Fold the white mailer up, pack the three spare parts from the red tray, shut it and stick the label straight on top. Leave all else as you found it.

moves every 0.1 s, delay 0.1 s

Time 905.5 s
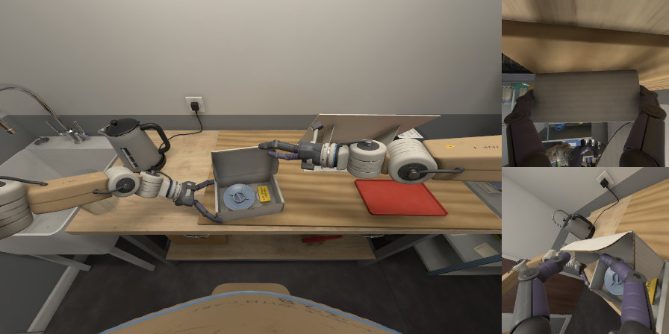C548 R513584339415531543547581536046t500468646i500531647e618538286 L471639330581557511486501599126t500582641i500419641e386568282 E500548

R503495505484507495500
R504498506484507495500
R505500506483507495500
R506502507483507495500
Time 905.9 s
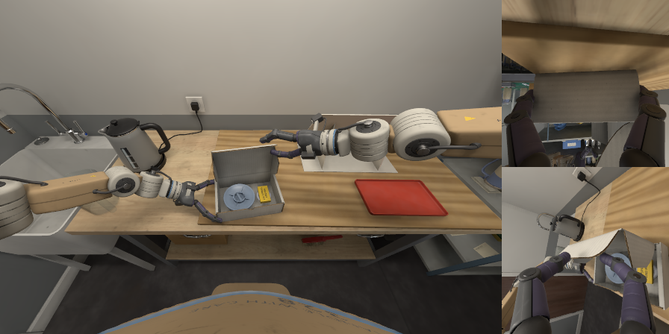C548 R515583342423549541556583507046t500468646i500531647e614527288 L471639330581557511486501599126t500582641i500419641e386568282 E500548

R506503508484507496500
R506504509484508496500
R506505509483507495500
R506506509483507495500
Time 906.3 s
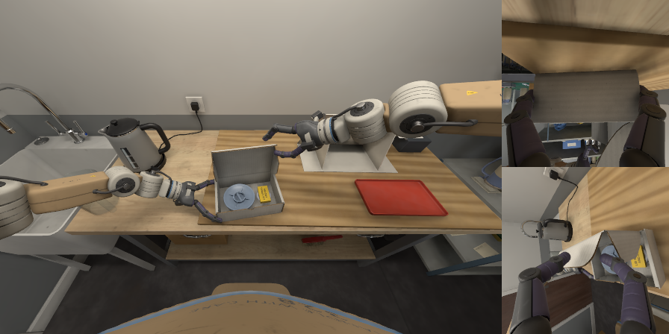C548 R517585346430561536560579484046t500468646i500531647e611523289 L471639330581557511486501599126t500582641i500419641e386568282 E500548

R507507510484507495500
R507508510484507495500
R507507509484507495500
R507507509484507495500
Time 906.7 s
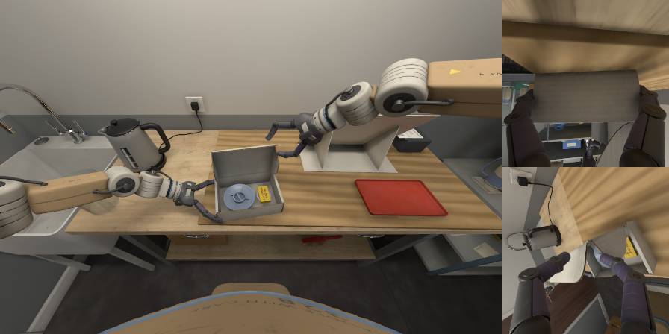C548 R520589350438574526562567459046t500468646i500531647e603521293 L471639330581557511486501599126t500582641i500419641e386568282 E500548

R507506509484507495500
R506505508484507496500
R505504507486507496500
R504502505489505496500
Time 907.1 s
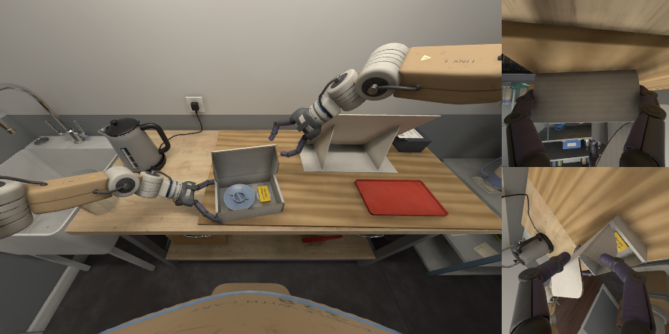C548 R524593355445583512560549436046t500468646i500531647e591520298 L471639330581557511486501599126t500582641i500419641e386568282 E500548

R502500503494503498500
R501499500498501499500
hold
R501498498500500500500
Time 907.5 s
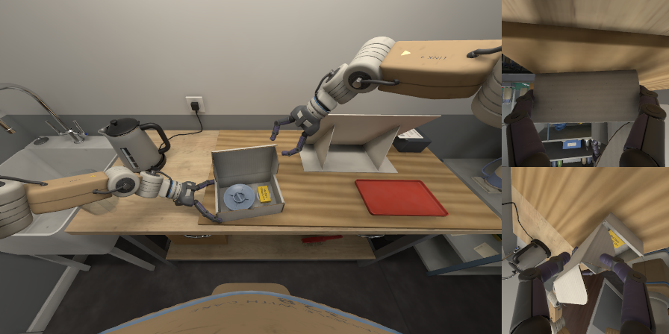C548 R524594356448585507559541430046t500468646i500531647e587521299 L471639330581557511486501599126t500582641i500419641e386568282 E500548

hold
hold
R496508491500499501500
R493516482499497502500
R497513474494496501500
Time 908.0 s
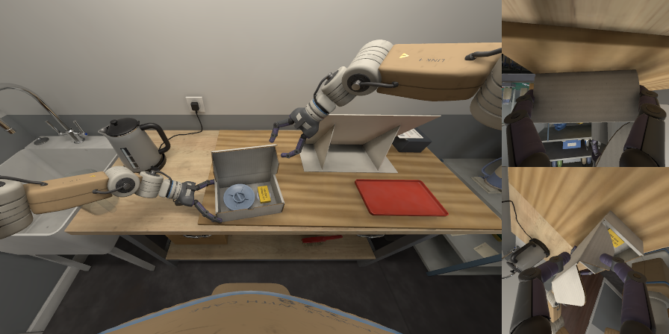C548 R523597353447585505560541431046t500468646i500531647e588523299 L471639330582557511486501599126t500582641i500419641e386568282 E500548

R503505470488496501500
R505503471483497501500
R504504476481498500500
R503505479481498500500 L500499499
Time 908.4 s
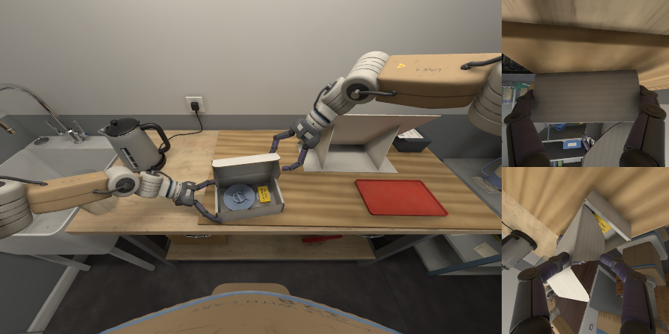C548 R524599342446583487562529427047t500467646i500531647e588524299 L471639330581557511486501599126t500582641i500419641e386568282 E500548

R503506480481498501500
R504508481481499502500t500502501
R503509482481499503500
R503509485482500503500
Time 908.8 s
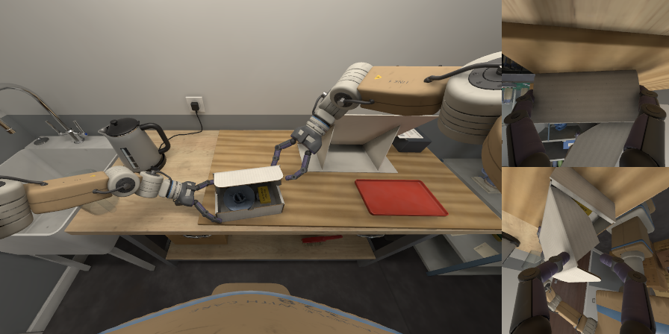C548 R525602334444573461563506423047t500468647i500531647e579530302 L471639330582557511487501599126t500582641i500419641e386568282 E500548

R502507488482501503500t500502500
R502506490481502503500
R501505492482503503500
R501505492482504503500e487540498
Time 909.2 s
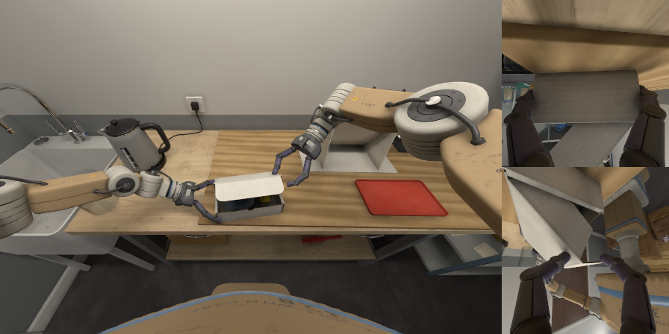C548 R526605330441560446561490421046t500468647i500531647e573539303 L471639330582557511487501599126t500582641i500419641e386568282 E500548

R501505492483504503500t500502499e490541496
R502504492489502501500e492531496
R502500494496500500500t500501499e495515497
Re498506499
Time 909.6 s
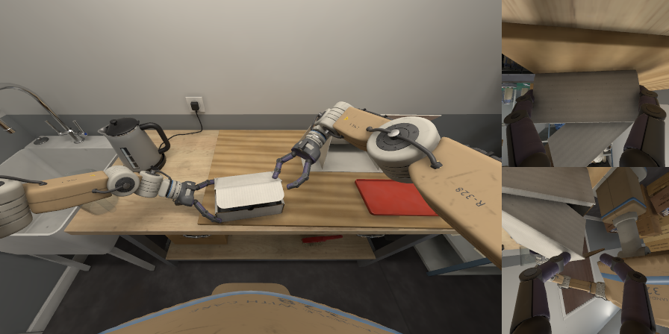C548 R526606329437547438559477422046t500469646i500531647e569552302 L471639330582557510487501599126t500582641i500419641e386567282 E500548

hold
R501499496
hold
Rt500501500
R499499496500502500500
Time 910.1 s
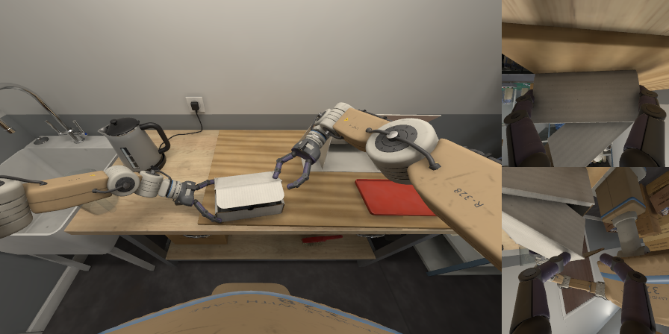C548 R526606329437547438559476423045t500469646i500531647e569553302 L471639330582557510487501599126t500582641i500419641e386567282 E500548

R492499493499508501500e515488501
R484499490497513501500e528483502
R480499488497516501500t500500501e534490500
R478498488498515501500e532501496
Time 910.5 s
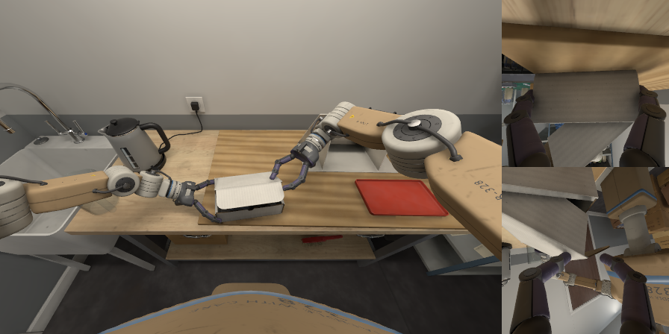C548 R521606327429544446548475416045t500469646i500531647e580547303 L471639330582557510487501599126t500582641i500419641e386567282 E500548

R473498489501509500500e516506497
R467499491504503500500e498507500
R462499491506500500500e489506501
R465500492507500500500
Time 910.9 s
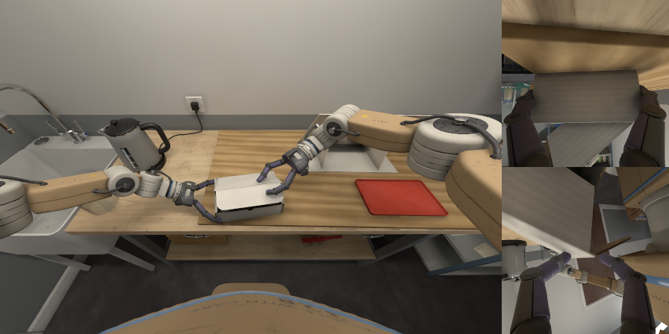C548 R508607324423545455539477411045t500469646i500531647e583550302 L471639330582557510487501599126t500582641i500419641e386568282 E500548

R479501493512500500500t500499500
R494502495516500500500
R501503498519500500500
R502505499520500501500
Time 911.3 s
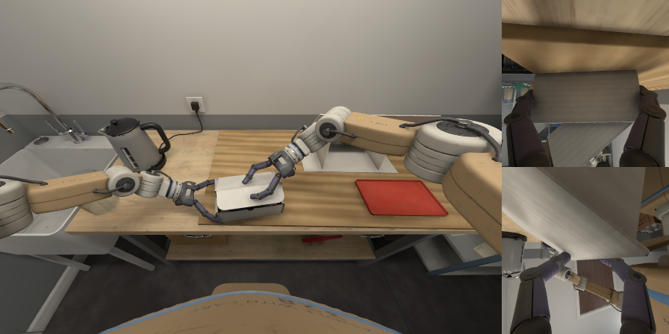C548 R500608322423552463539492408046t500468646i500531647e586551301 L471639330582557511487501599126t500582641i500419641e387568282 E500548

R501506500520500502500
R501507502519501502500
R500512509514501502500i500499499
R499515515508500501500i500498499
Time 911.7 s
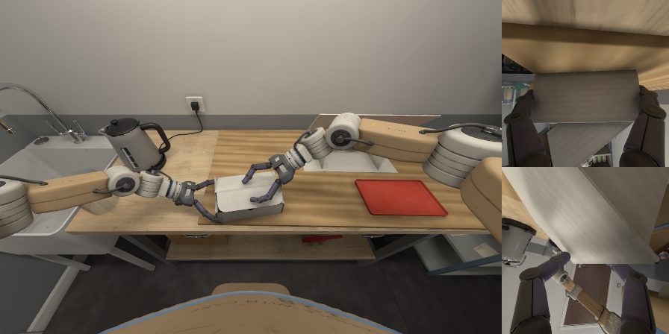C548 R500611324422559480538521410049t500468646i500533647e595553299 L471639330582557511487501599126t500582641i500419641e386568282 E500548

R499510512504500500500i500496499
R500503505i500493499
Ri500491499
Ri500490499
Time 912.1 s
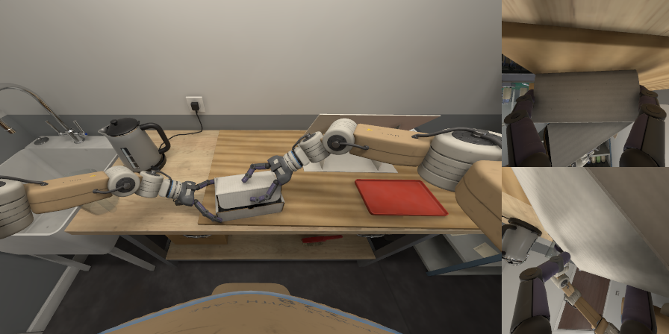C548 R500615327421560483539526411052t500468646i500537647e593554299 L471639331581557511486501599126t500582641i500419641e386568282 E500548

R501500500501500501500i500489499
R501505500506499502500i500489499
R501511500511498502500i500489499
R502514498513498503500i500489499
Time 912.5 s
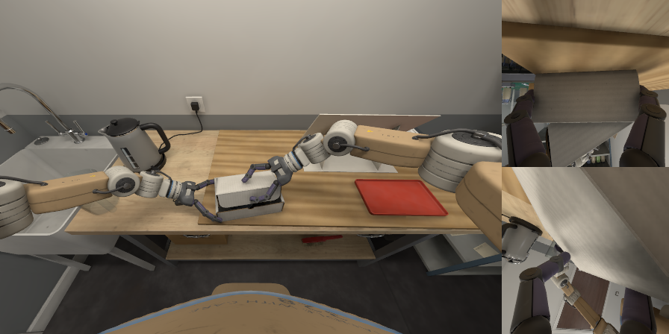C548 R500617327421559485539531413049t500468646i500534647e594556298 L471639331581557511486501599126t500582641i500419641e386568282 E500548

R502513496513499503500i500489498
R502509496509500502500
hold
Ri500492499
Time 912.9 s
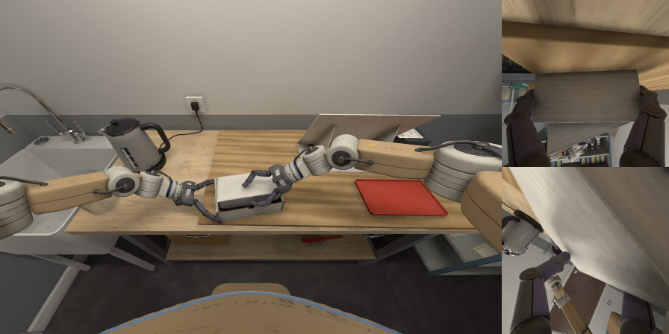C548 R500621326419558493539544419045t500468646i500530646e597559296 L471639331581557512485501599126t500582641i500419641e386568282 E500548

hold
hold
R501499495
R502500489i500493499
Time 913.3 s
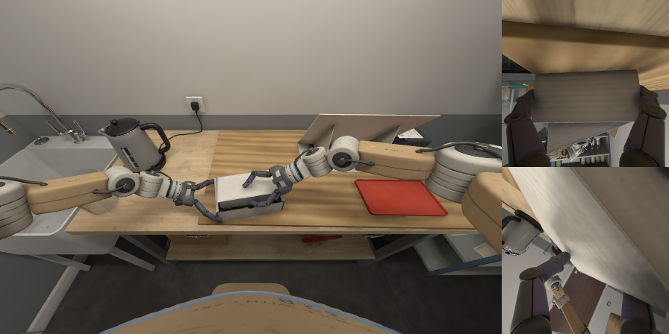C548 R500622325419558493539544419044t500468646i500529646e598559296 L471639331581557512485501599126t500582641i500419641e386568282 E500548

R503500486i500495499
R503501486
R502504487501500497500t500503499i500497500
R502508489501499493500i500501501
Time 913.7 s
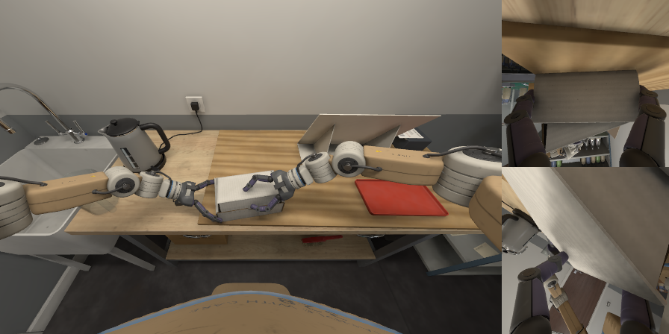C548 R501622321419559494539545420043t500465647i500525646e601560294 L471639330581557511486501599126t500582641i500419641e386568281 E500548

R502509491501499492500t500505499i500505501
R502510492501500492500t500505499i500506501
R501510494t500505499
R501511496t500505499
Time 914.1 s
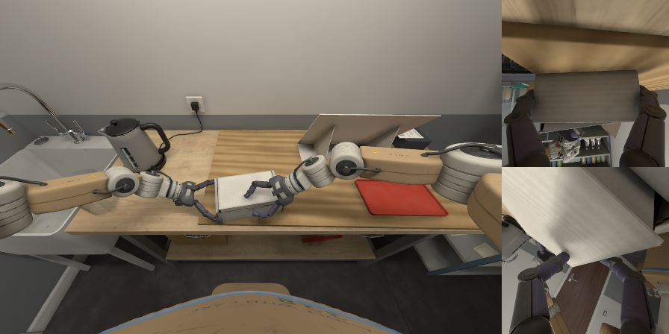C548 R502627318426567495544542421046t500467646i500530647e599559295 L471639330581557511486501599126t500582641i500419641e386568282 E500548

R501510497i500501500
R501507497
hold
Rt500505500
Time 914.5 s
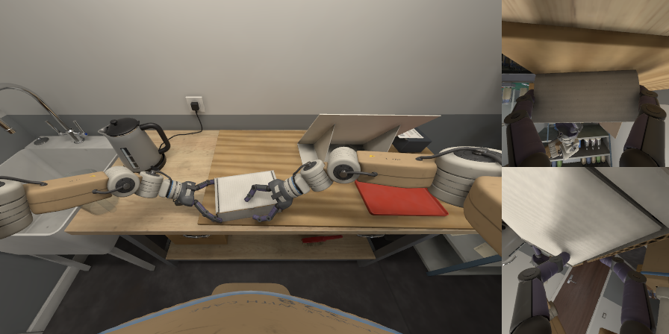C548 R502630317426567495544542421046t500468646i500531647e599560295 L471639330581557511486501599126t500582641i500419641e386568282 E500548

hold
hold
R501495498t500505499 Lt500486505i500522507
R501490497 Lt500501500i500500501
R500486498t500501500 Lt500502499i500498499
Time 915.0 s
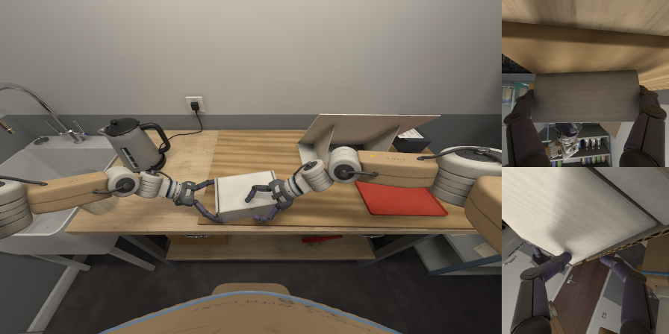C548 R502629317426567495544542421042t500472645i500531647e599560295 L471639330581557511486501599126t500583640i500418641e386568282 E500548

R501485498t500497501 L498497498t500504497i500496497
R503483498 L490491497t500511491i500489493
R506482499t500497500 L481485496t500512491i500486492
R507481499 L477481496t500508494i500492495
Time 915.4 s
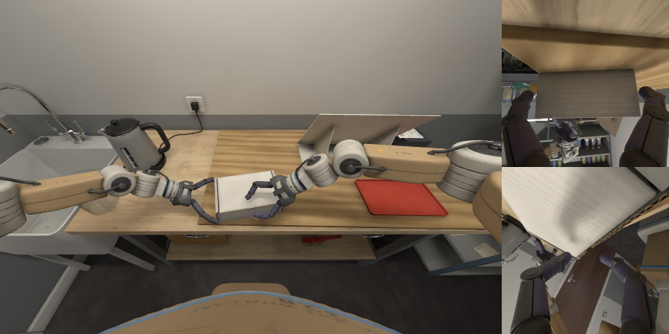C548 R503622317426567495544542420045t500469646i500531647e602556295 L467636329581557511486501599126t500594632i500407635e383565280 E500548

R507483499 L478482496t500502499
R505489499 L487489497
R502495499 L496495498
hold
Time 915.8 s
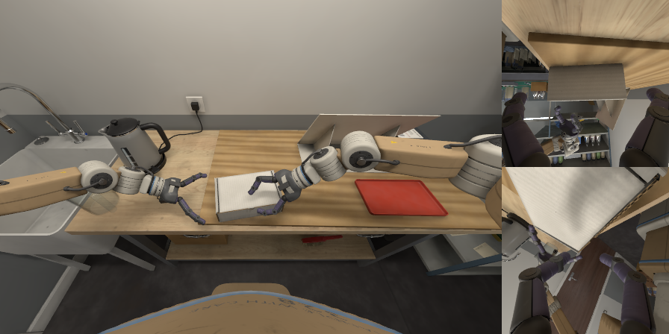C548 R505618317426567495544542420046t500468646i500531647e604553294 L461632329581557511486501599126t500596631i500405633e379562277 E500548

hold
R511491499504506500500t500506500i500494500 L504492501500500502500t500496504i500505504
R521483500507513501500t500510500 L507486503500500503500
R527480503508516501500t500505500i500494500 L509483503500500503500t500495504e504488509
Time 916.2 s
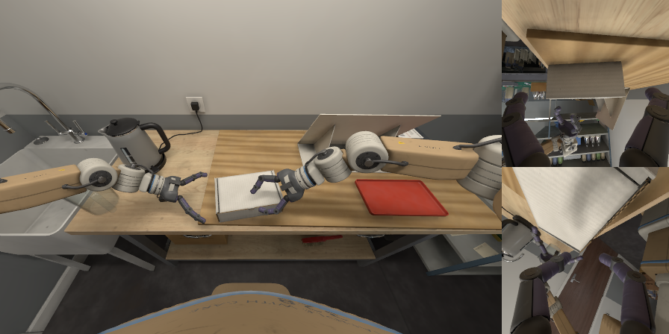C548 R510614317426567505536546419037t500474646i500527647e611552291 L462629330580559511486500599126t500593634i500408636e379560278 E500548

R528480506509516501500t500505500i500494500 L509483504500500503500t500494505i500503502
R529480510509516501500t500504499i500493498 L508483505500500504500t500494504i500508505
R530481513509517501500t500512496i500482494 L508484505499500504500t500494504i500508505
R531481515508516502500t500504499i500493498 L508484504499499503500t500494504i500507504
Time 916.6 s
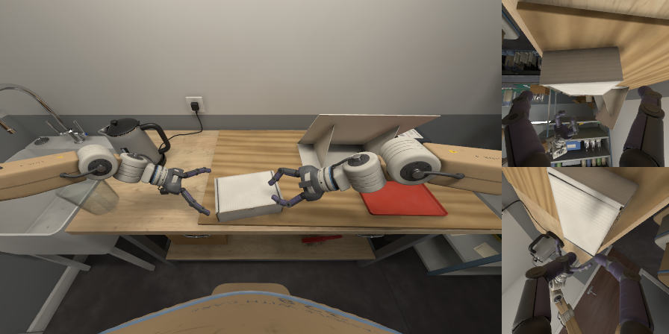C548 R520607322429564528518556419025t500479645i500520646e620551284 L464623332577562511486500599126t500587639i500414639e380556280 E500548

R532481517508516501500t500497502i500504502 L508484504500499503500i500506504
R533481520509516501500e516493481 L508483504500500503500t500496502i500505503
R535481522509516501500t500496501 L507483504500500504500t500496502i500505503
R536481523509516501500t500499500 L507483504500500504500i500506503
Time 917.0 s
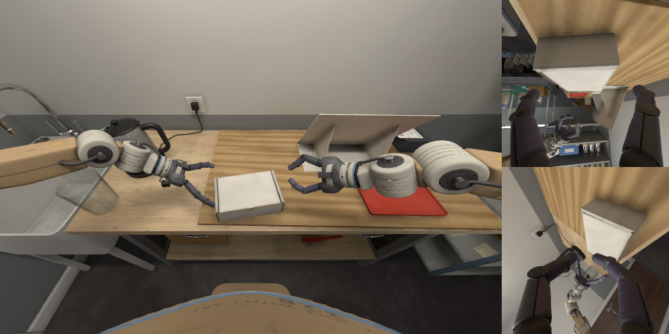C548 R534599331437558552499566425024t500479646i500519646e629548274 L467617334574566511485500599126t500581642i500421644e381552283 E500548

R536481525509517501500 L508483504500500503500t500497502
R535482526509516501500 L508484504499500503500t500497502i500505502
R536481528509516501500 L507484504499500503500t500496502i500504501
R536482527509516501500 L507483504500500503500t500495502i500506501
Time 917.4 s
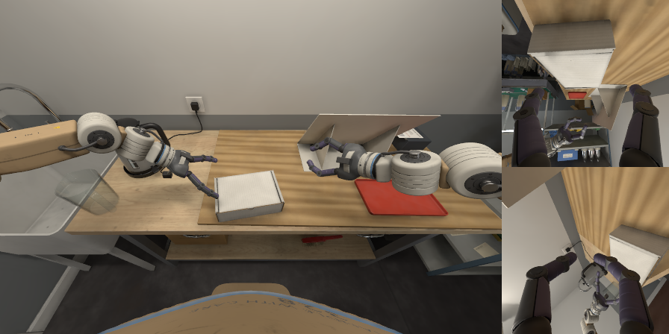C548 R552590345454548575478575438026t500478646i500521647e635547265 L471610337571570511485500599126t500576645i500427646e385547288 E500548

R536482527509516501500 L507483504500500503500t500495501i500505500
R537481529509516501500 L507483504500500504500i500505500
R536482529508516501500 L507484504499499504500t500495500i500504500
R536482528508515501500e498499503 L507484504499499503500t500496500i500504500
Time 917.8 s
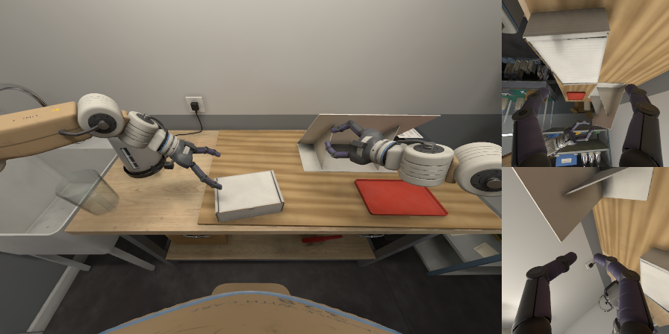C548 R569583358472537588464582454026t500478646i500521647e636548263 L474603339567574511484500599120t500570646i500434647e389542291 E500548

R535482528509515501500 L507484504500500503500t500496500i500504500
R535481529509516501500 L507483504500500503500t500496500i500504500
R535482528509516500500 L507483504500500503500i500504500
R535482527509517501500 L506484504500500503500t500497500i500504500
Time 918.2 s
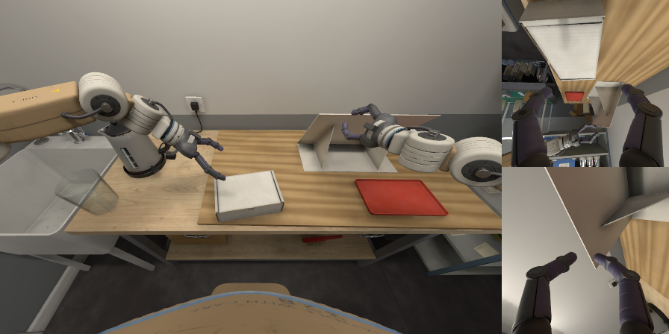C548 R583576369490527596456585471026t500478646i500521647e635548264 L477597341564576511484500599110t500565646i500438647e392538293 E500548

R536480527509517501500 L507483504500500503500t500497500i500504500
R534480526509516501500 L507484504499500503500t500496500i500504500
R531482524509516501500 L506485503499499503500t500496500i500504500
R519488513506510500500 L503490501t500497500i500504500
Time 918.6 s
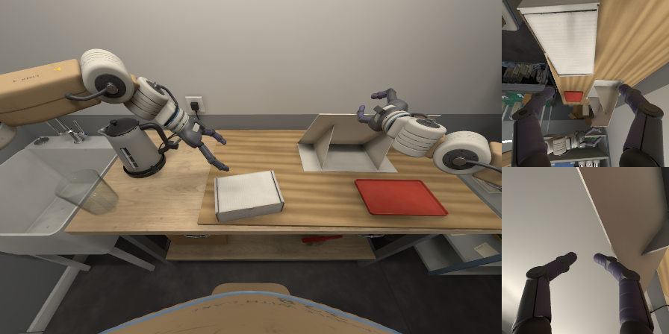C548 R599568381513515598450587494026t500478646i500521647e632550268 L480591343560579510484500599101t500561646i500443647e398533296 E500548

R505494503 L501495499500500501500t500497500i500504500
L499498498t500497500i500504500
Lt500497500i500504500
Lt500496500i500504500
